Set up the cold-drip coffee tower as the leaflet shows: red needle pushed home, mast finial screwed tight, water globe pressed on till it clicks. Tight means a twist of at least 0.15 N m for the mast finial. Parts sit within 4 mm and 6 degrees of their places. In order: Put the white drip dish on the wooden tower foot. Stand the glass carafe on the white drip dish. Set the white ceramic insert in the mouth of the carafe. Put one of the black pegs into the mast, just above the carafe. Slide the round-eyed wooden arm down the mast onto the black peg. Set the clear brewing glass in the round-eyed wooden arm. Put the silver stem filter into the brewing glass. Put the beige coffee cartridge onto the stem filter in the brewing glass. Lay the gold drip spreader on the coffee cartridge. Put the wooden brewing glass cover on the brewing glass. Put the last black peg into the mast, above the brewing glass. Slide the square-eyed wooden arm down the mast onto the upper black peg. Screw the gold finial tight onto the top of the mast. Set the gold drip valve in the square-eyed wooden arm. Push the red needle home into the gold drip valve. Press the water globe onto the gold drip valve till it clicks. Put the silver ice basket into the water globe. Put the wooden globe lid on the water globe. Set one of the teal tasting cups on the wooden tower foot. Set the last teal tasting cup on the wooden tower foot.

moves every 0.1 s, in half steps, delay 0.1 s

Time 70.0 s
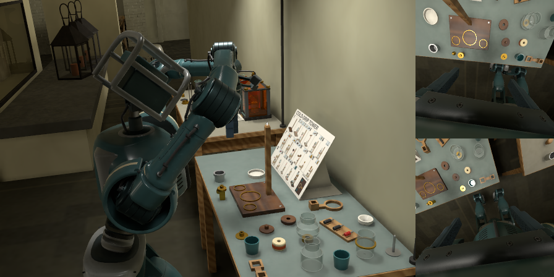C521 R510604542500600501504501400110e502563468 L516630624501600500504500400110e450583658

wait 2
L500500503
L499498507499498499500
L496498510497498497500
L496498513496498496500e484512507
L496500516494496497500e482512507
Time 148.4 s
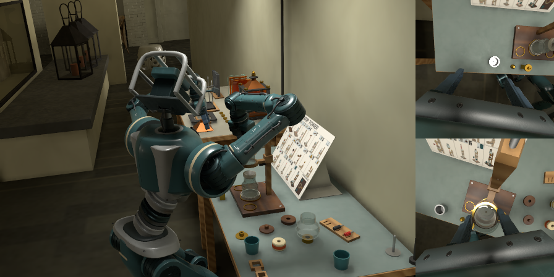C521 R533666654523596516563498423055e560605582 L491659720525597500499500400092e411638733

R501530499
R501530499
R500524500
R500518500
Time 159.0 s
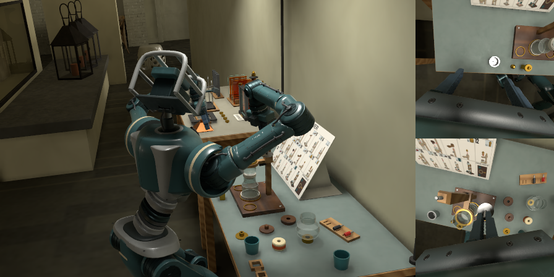C521 R547651639520597510558497418006e562604563 L491659720525597500499500400092e411638733

R434488562500490500500e475476572
R453506543503492500500e484490549
R477522522
R493518507
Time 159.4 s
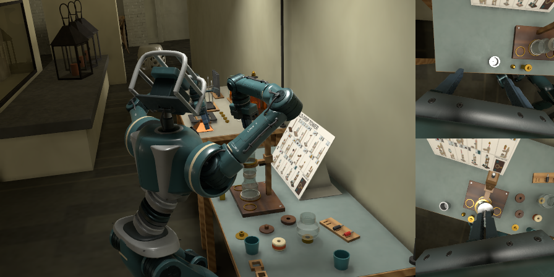C521 R534649652520597512563497422006e557599578 L491659720525597500499500400092e411638733

hold
hold
hold
hold
hold
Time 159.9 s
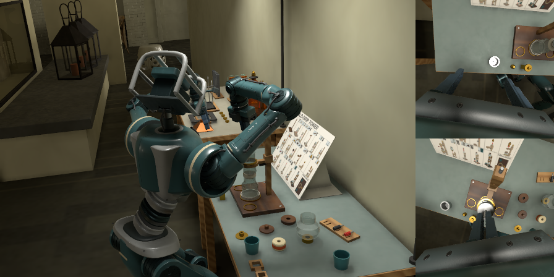C521 R533651653519597513563498423006e557599580 L491659720525597500499500400092e411638733

hold
R501508501
R501518501497500500500
R501520501
R501516501
R500516500
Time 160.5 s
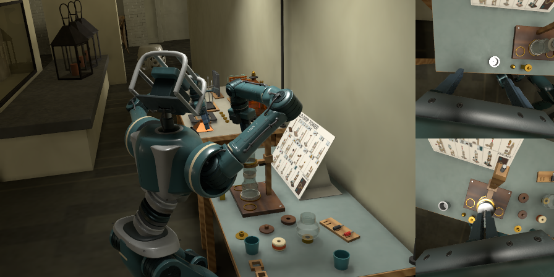C521 R533654653519597511563497423006e557600581 L491659720525597500499500400092e411638733

R500518500
R500522500
R500526500
R500530500
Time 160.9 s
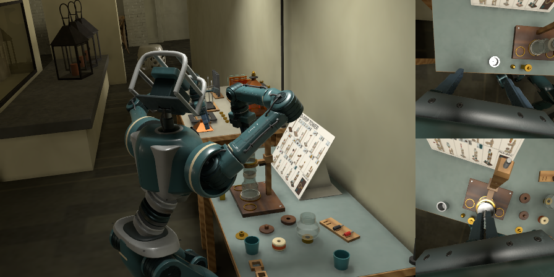C521 R533658653519597512563497423006e558601581 L491659720525597500499500400092e411638733

R500530500
R503530500
R501530499e503506503
R500530500e503504503
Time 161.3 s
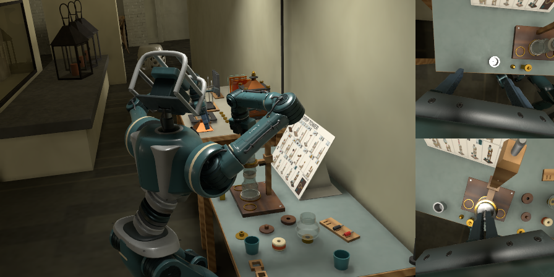C521 R533665653519597512563496423006e560604582 L491659720525597500499500400092e411638733

R500528500
R500530500
R501528499
R500522500
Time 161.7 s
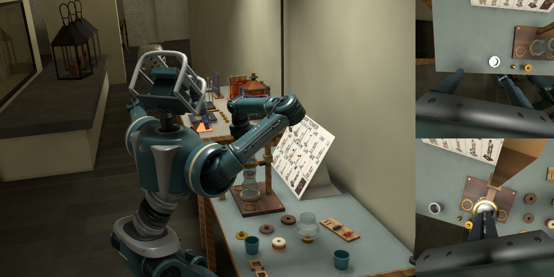C521 R533671653520597512563496423006e561605584 L491659720525597500499500400092e411638733

R500516500
R500510500
hold
hold
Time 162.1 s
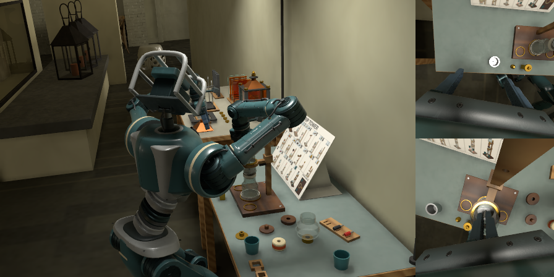C521 R533675653520597512563497423006e561607584 L491659720525597500499500400092e411638733

R500500500500500500510
R500500500500500500509
hold
hold
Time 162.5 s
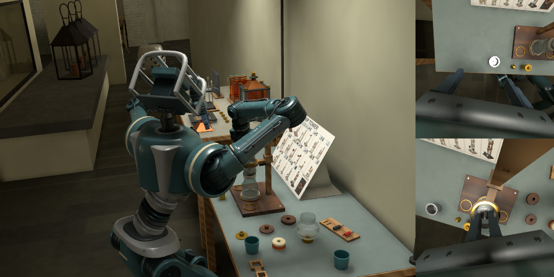C521 R533675653520597512563497423016e561607584 L491659720525597500499500400092e411638733

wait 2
R500480500
R500458500
R501452499
R501458499
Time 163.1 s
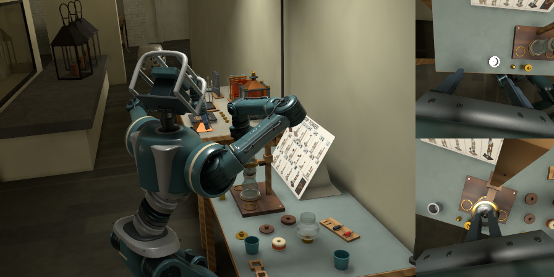C521 R533671653520597512564497423015e561606583 L491659720525597500499500400092e411638733

R500474500
hold
hold
hold
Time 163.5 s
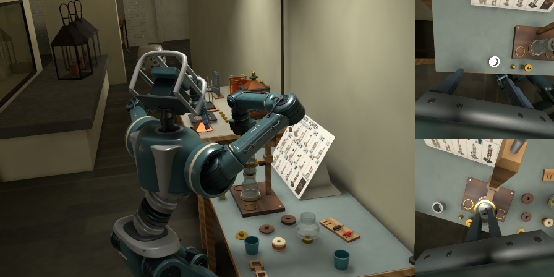C521 R533665653519597512563497423015e560604582 L491659720525597500499500400092e411638733

B499501497
B498506489
B497512477
B495519465
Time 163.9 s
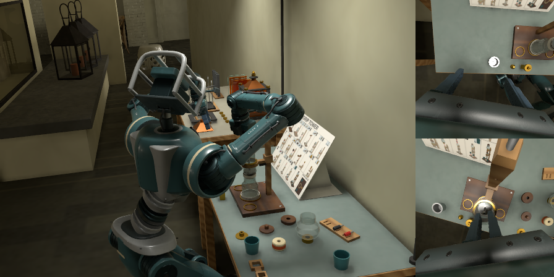C521 R533665652520597511562497421015e559604581 L492659720525597500497501400092e411638734

B493525455
B492530447
B492533440
B492534437
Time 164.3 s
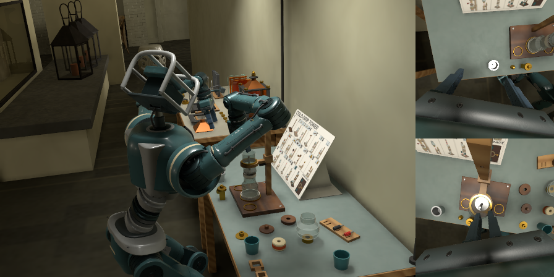C521 R530665648521597508550497413015e547604574 L499659721525597496483500401092e420638745

B492535435
B492535436
B492532441
B493529447
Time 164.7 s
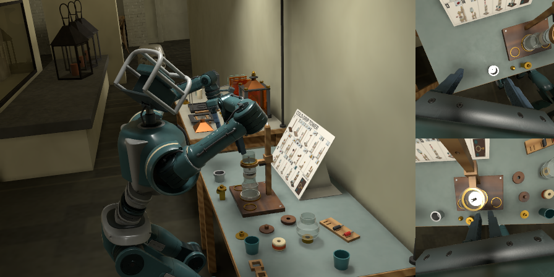C521 R525665643522597504532497405015e528604567 L509659720524597491464500407092e436638759

B494524455
B495519465
B496513476
B498506488
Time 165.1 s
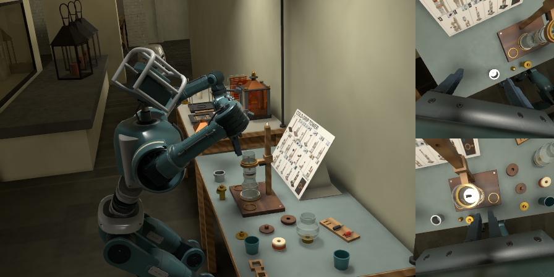C521 R522665640523597501520497402015e513604564 L515659718522597488453500412092e449638767

hold
hold
hold
hold
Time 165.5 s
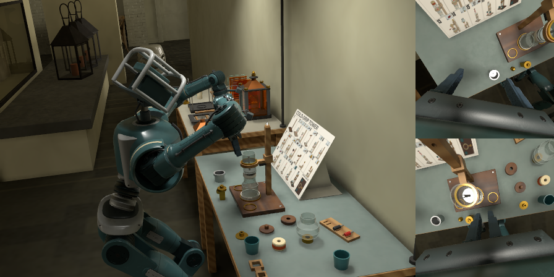C521 R522665639523597501519497402015e511604564 L516659718522597488452500412092e451638768

hold
R509504477500498503500
R519508453500494506540
R527520428499492507540
R533532414499492507540
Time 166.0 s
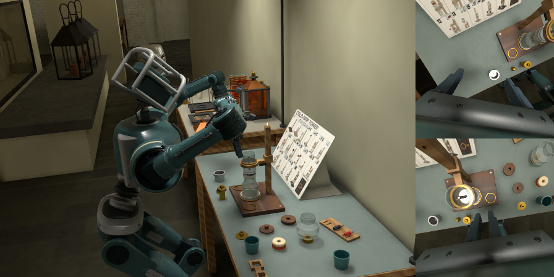C521 R523666635521598502521497402020e511606559 L516659718522597488452500412092e451638768

R536542408500492508538e482546414
R536548408499492507500
R533552411499492507500
R532556413499492507500
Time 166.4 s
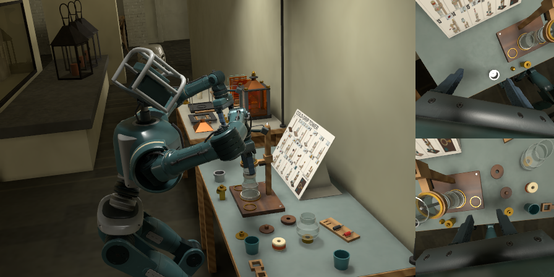C521 R531674615515599502527498404056e508616541 L516659718522597488452500412092e451638768

R533558411497492508500
R533558414496492507500e471538450
R533558414496492507500
R532558413497492508500
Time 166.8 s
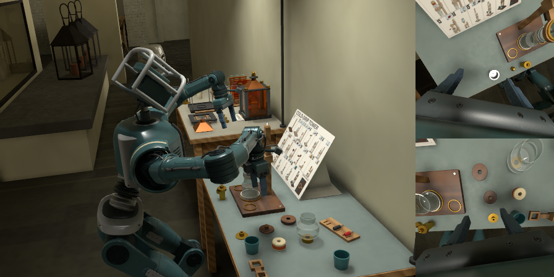C521 R538687596508600501533498406067e502627527 L516659718522597488452500412092e451638768

R533558411497492508500
R533560414499492507500
R529562424497492506500
R523562438497494506500
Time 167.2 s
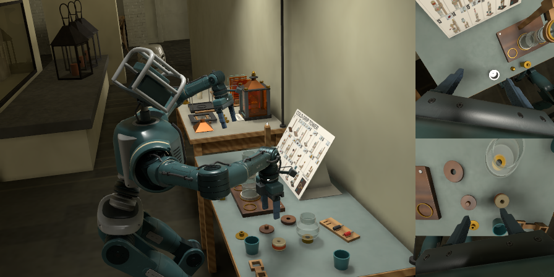C521 R545700577502600500539500408067e496636520 L516659718522597488452500412092e451638768

R514554461e496510496
R507540482
R503520494
hold
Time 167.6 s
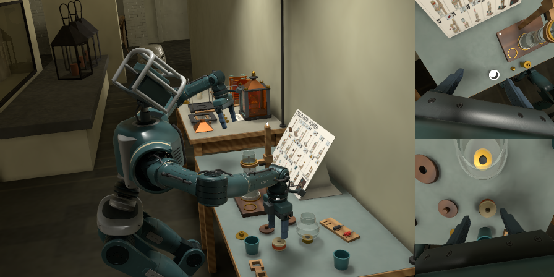C521 R548712568499600499542500409067e495639519 L516659718522597488452500412092e451638768

hold
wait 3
R501498501
hold
hold
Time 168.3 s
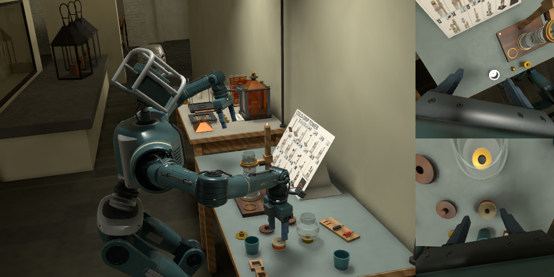C521 R548712568499600499542499409067e495639519 L516659718522597488452500412092e451638768

hold
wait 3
R503520494
R503538489
R503540492
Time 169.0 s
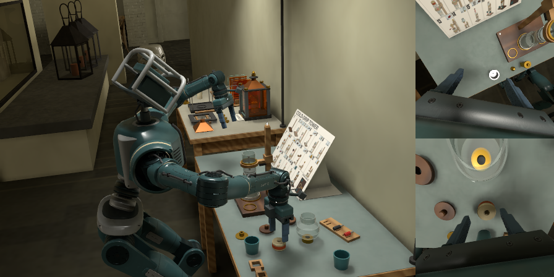C521 R549715567499600499542499409067e496640519 L516659718522597488452500412092e451638768

R500530497
R500516500
hold
hold
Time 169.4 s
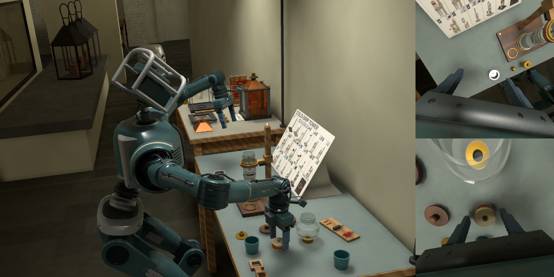C521 R549720566499600499542499409067e496642519 L516659718522597488452500412092e451638768

R500500500500500500460
R500500500500500500460
R500500500500500500460
R500500500500500500460
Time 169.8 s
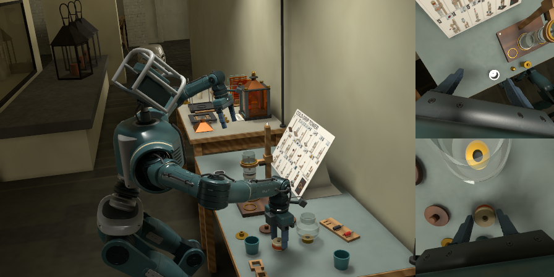C521 R549720566499600499542499409048e496642519 L516659718522597488452500412092e451638768

R500500500500500500490
R500500500500500500490
R500500500500500500490
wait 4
R499480504
R497460508
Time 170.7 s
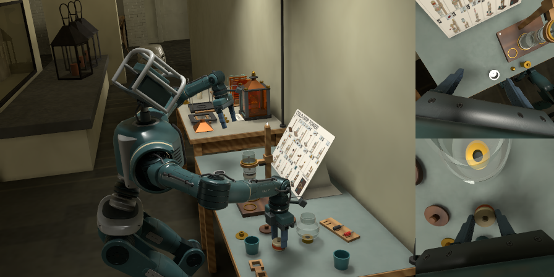C521 R549720566499600499542499409046e496642519 L516659718522597488452500412092e451638768

R496448518
R494444531
R491440551
R487436566e525466526
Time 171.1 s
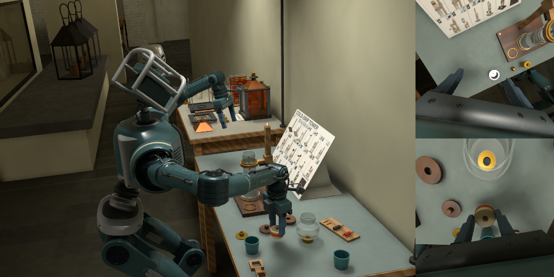C521 R548708572499600499542499409046e496639519 L516659718522597488452500412092e451638768

R484436578e531460534
R484436583499500499500
R484438586
R484438583501500499500
